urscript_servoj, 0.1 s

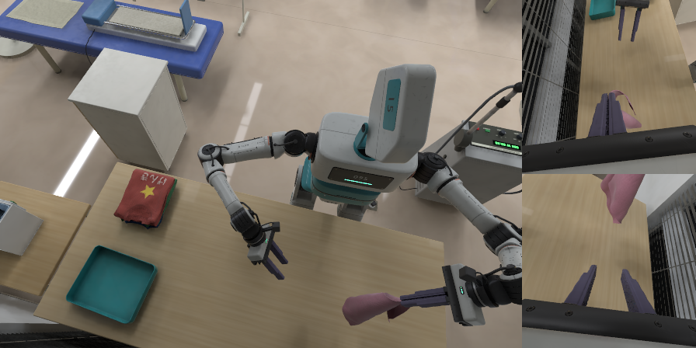R joints 64 73 -53 116 -76 64 -53, 468 -205 1025, 32 60 -74, 94 -8 34, 51. L joints 103 37 -58 76 -71 98 -39, 522 129 1235, 17 -56 -81, -98 -5 -17, 2. Torso joints 355. Base. Camera 664 -266 2100, -45 -7 -89, -20 98 2
servoj([1.1193, 1.2706, -0.9267, 2.0248, -1.3233, 1.1234, -0.9234]) # right
rq_move(154) # right
servoj([1.8001, 0.6443, -1.0180, 1.3284, -1.2334, 1.7155, -0.6885]) # left
rq_move(251) # left
set_torso([0.355])
set_base([0.000, 0.000, 0.0000])

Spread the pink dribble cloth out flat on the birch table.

servoj([1.0759, 1.2879, -0.9263, 2.0280, -1.2943, 1.0502, -0.9321]) # right
servoj([1.8066, 0.6578, -1.0310, 1.4079, -1.2743, 1.6579, -0.5435]) # left
rq_move(255) # left
